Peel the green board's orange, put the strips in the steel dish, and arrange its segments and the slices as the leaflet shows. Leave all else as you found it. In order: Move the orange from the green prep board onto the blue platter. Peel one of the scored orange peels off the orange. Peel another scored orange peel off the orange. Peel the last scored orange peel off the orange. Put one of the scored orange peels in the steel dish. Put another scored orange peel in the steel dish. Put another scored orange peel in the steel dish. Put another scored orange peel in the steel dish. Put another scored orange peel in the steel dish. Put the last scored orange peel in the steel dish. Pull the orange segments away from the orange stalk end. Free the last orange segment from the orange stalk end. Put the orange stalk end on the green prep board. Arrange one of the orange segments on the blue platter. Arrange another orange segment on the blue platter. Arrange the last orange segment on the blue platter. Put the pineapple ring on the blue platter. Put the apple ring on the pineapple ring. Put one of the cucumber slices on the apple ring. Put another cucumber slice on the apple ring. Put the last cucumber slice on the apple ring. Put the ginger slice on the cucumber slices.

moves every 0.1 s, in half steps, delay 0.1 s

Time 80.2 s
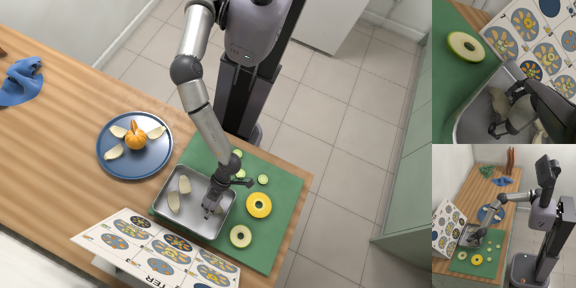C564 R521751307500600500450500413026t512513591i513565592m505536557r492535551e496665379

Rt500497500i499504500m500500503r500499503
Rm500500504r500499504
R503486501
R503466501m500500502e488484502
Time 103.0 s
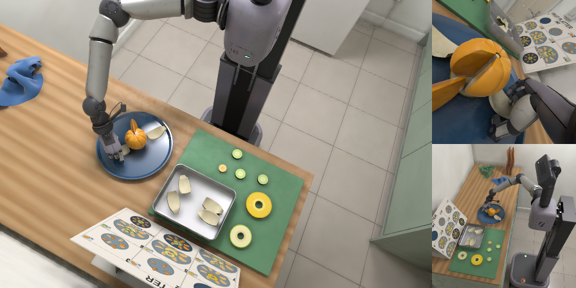C564 R438753354500600500543500410031t513509591i513569591m505537562r492534555e440670435

hold
Rt501504500i501495500
R503498501t500499500i500499500
Rt500502499i500497499m500500499
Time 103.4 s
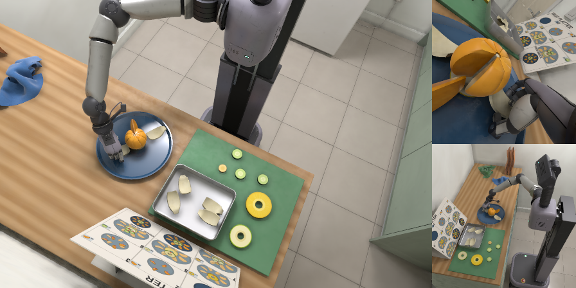C564 R438753354500600500543500410024t513514591i513565591m505537562r492534555e440670435

Rt500505498i501494498m500500497r500500498
Rt500508499i501492498
R503484501t501505499i501495499m500500497r500500497
R503462501t501503500m500500497
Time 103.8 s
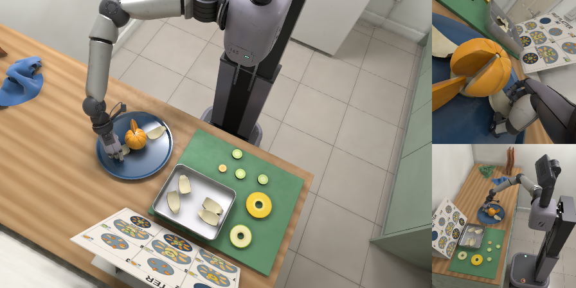C564 R438753354500600500543500410022t513515590i514563591m505537560r492534553e440670435

R502436499r500500498
R504418499t500504500i500497500m500500498r500501498e496466525
R514410491i500497500e496466520
R531406479
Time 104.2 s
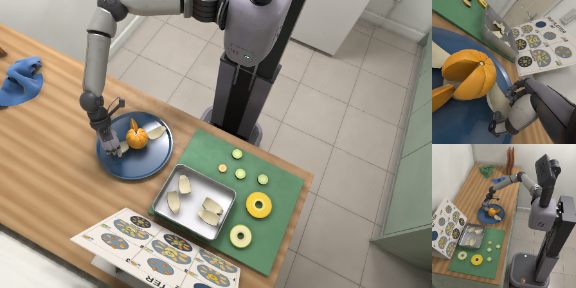C564 R438744354500600500543500410021t513516591i514562591m505537557r492534551e439666437

R558418458t501505499i501495499
R587440433
R610466413
R625484402
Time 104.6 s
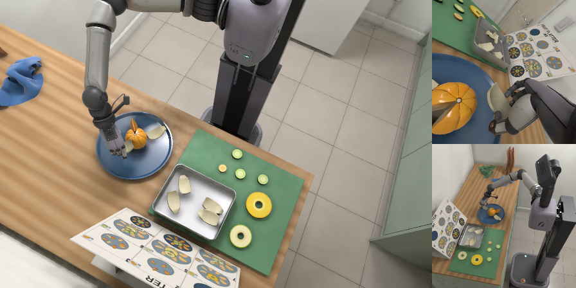C564 R446732347500600500543500410021t513516591i514562591m505537557r492535550e440660436

R632492397
R634496396e551478380
R635496394e562482381
R636498396e572492379
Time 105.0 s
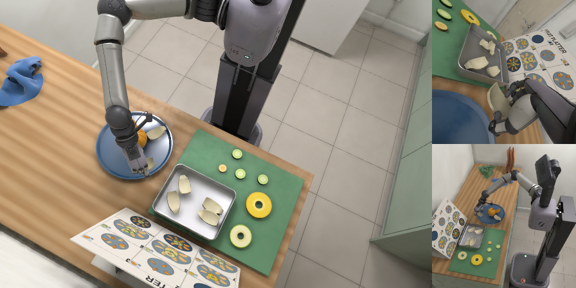C564 R466731332500600500543500410020t513516591i514562591m505537557r492535550e445655420

R638498395
R636498396
R633504399
R628512403
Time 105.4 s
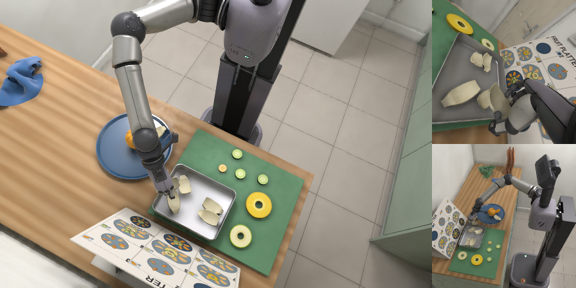C564 R486731315500600500543501410020t513516591i514562591m505537557r492535550e457654402

R606528420
R573544446
R539546472
R518534490
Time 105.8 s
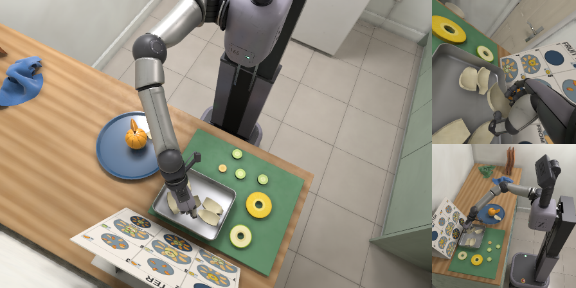C564 R502736304500600501543501410020t513516591i514562591m505537557r492535550e471659389

hold
hold
hold
hold
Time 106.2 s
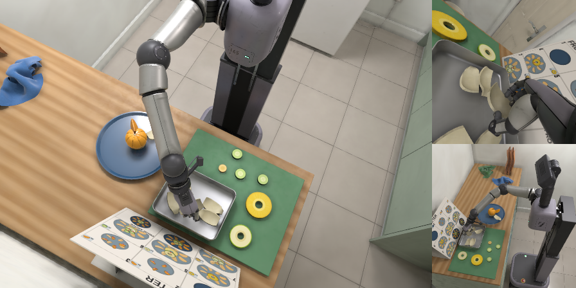C564 R503739303500600500543500410020t513516591i514562591m505537557r492535550e474662387

R501520502
R501540502
R501556502
R502556499
R500540500
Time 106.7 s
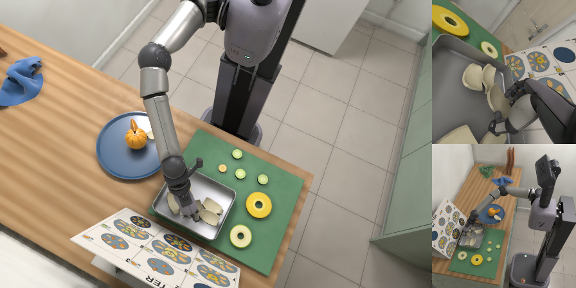C564 R503744303500600500543500410020t513516591i514562591m505537557r492535550e475665387

R503524501
hold
hold
hold
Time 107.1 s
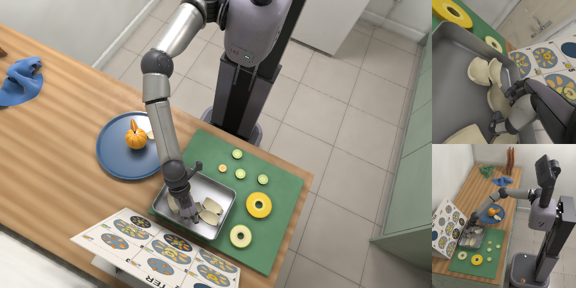C564 R503749303500600500543500410020t513516591i514562591m505537557r492535550e476670386

hold
Rt500502499i500498499
Rt500499500i500499500
Rt500498500i500502500
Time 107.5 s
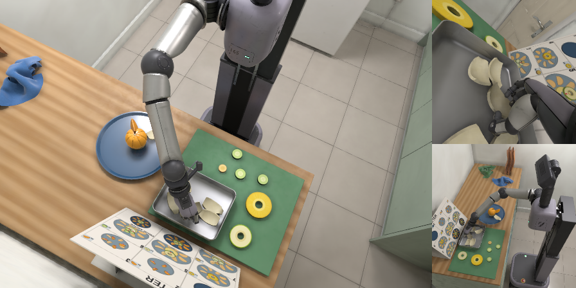C564 R503749303500600500543500410021t513516591i514562591m505537557r492535550e476670386

Rt500497500i500503500
Rt499496500i500504500
Rt499495501i499506500m500500501r500500501
Rt499496500m500500503r500499503
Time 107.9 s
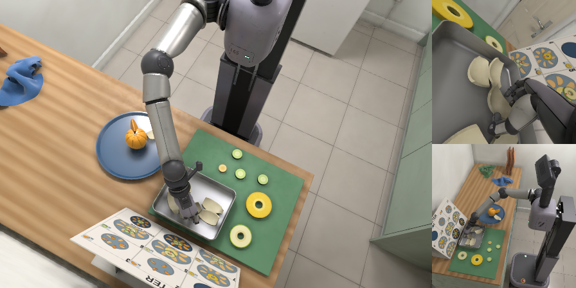C564 R503749303500600500543500410025t513513591i514565592m505537557r492535550e476670386

Rm500500504r500499504
Rm500500504
Rm500500503r500500502
R501486502
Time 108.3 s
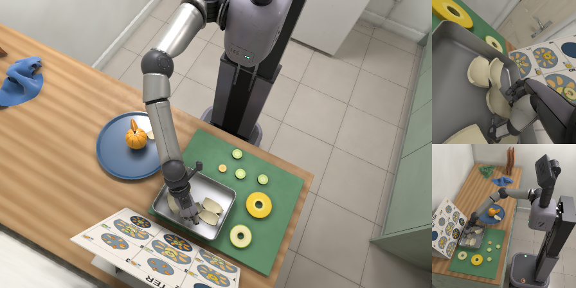C564 R503749303500600500543500410031t512509591i513569592m505536560r492534554e476670386

R501466502r500500501
R501442502e485462505
R503426503
R492424521500498500500
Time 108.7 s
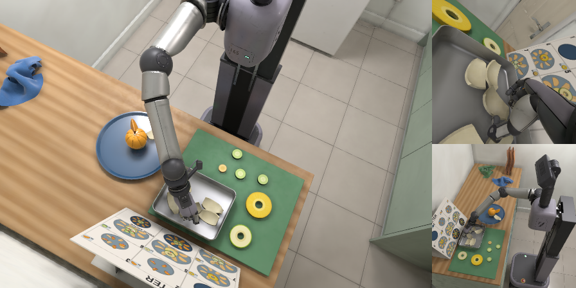C564 R503744303500600500543500410031t512509591i513569592m505536562r492534555e474665387

R478436556500496500500
R459456592500492500500
R446474623500492500500
R438488638502490499500
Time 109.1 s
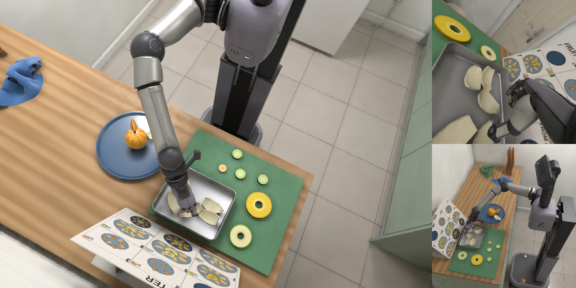C564 R500736308499600499545500411031t512509591i513569592m505536562r492534555e468656391

R437494647502490499500e414454602
R438498649502490499500
R438500649502490499500
R438500649502488499500
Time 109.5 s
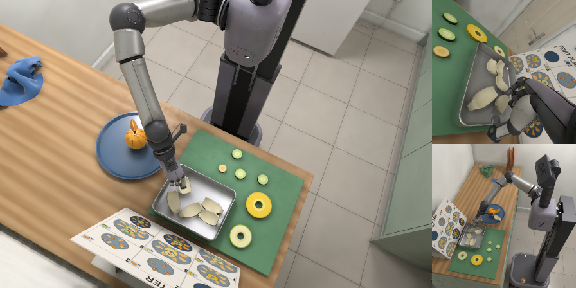C564 R490734329499600499549500413031t512509591i513569592m505536562r492534555e455647406

R438500649502488499500
R438500649502488499500
R438500649500490500500
R445510638500490500500
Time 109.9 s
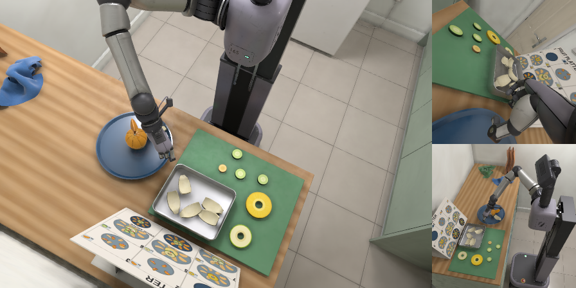C564 R479734352500600500554500416031t512509591i513569592m505536562r492534555e444646427

R454528621500490500500e478558642
R466548589e488556597
R478560556e494544546
R490554528e497526509
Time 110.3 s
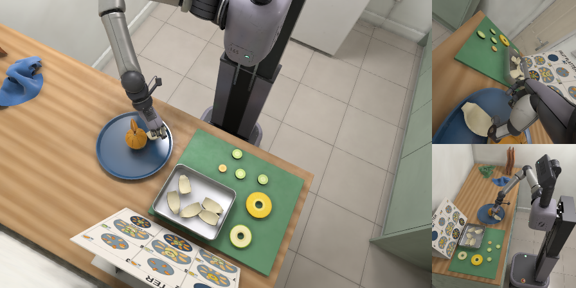C564 R471737371500600499558499418031t512509591i513569592m505536562r492534555e439654449

R497538511e498514494
Re499508496
hold
R500500500
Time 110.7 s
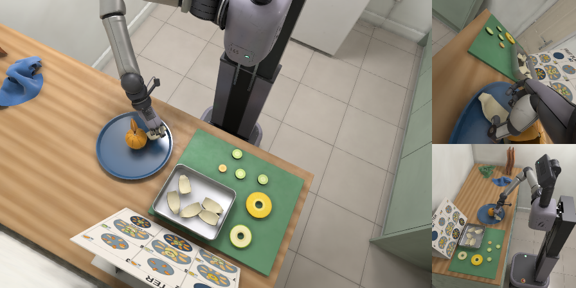C564 R470744375500600500559500419031t512509591i513569592m505536562r492534555e439657450

hold
hold
R502512499
R502526499
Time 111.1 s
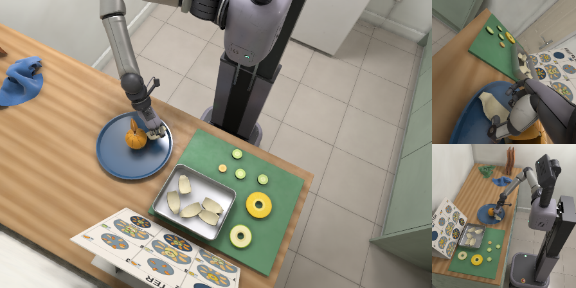C564 R470744375500600500559500419031t512509591i513569592m505536562r492534555e439657451

R502536499
R502536499
R502532499
R502530499
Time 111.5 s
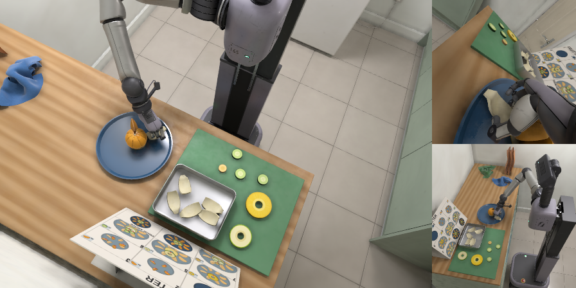C564 R469749375500600500559500419031t512509591i513569592m505536562r492534555e439658448

hold
R502512499
hold
hold
